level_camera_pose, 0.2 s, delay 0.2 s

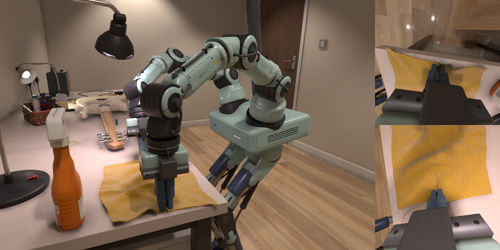R -130 301 694, 17 86 -48, -94 0 -34, 3. L -51 306 461, 0 100 -1, -94 -1 -33, 8. Camera 320, 0 27 96, 100 0 0
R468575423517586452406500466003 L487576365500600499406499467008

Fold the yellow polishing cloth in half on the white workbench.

R468572424512586451406495466004 L489573365495600498406495467006
